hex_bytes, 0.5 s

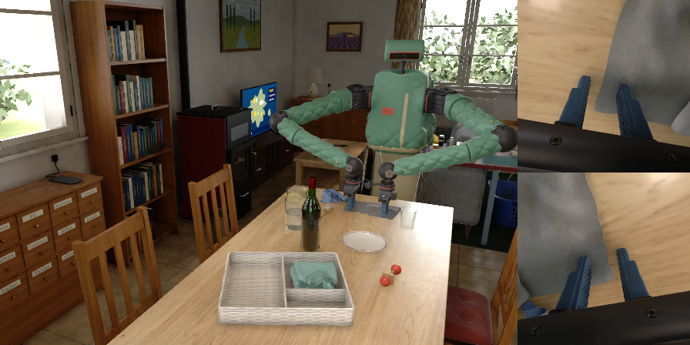R 448 786 1958, 1 100 2, -48 2 -88, 30. L 591 786 1878, 1 100 2, 48 -2 88, 30. Base. Camera 811, 0 30 95, 100 0 0

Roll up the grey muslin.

7FE7E786E7E87F9800C3E7FF82B881813807800C4B800800800
